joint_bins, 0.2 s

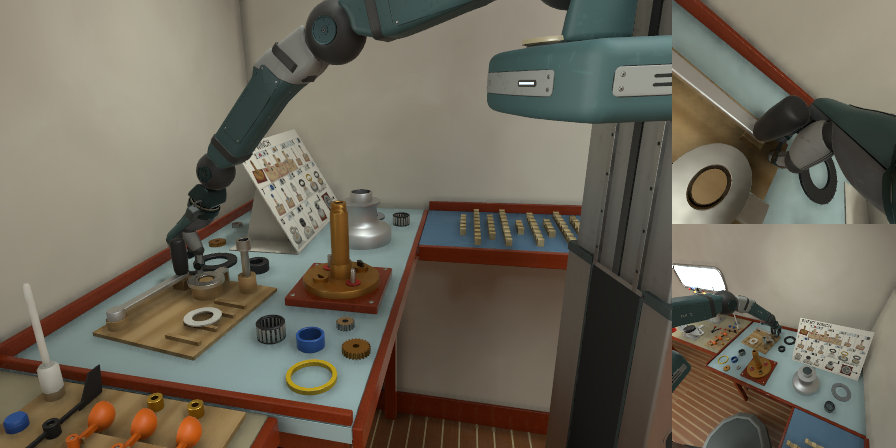R joints 24 94 43 14 0, 696 -268 28, -13 6 -99, 90 -41 -14, 6, tips 15 31 124, 15 61 126, 7 44 66. Torso joints 860. Base. Camera 379 646 408, 0 -95 -30, -100 1 -4

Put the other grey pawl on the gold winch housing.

129 115 146 124 128 0 128 128 128 128 128 128 128 128 128 128 128 128 128
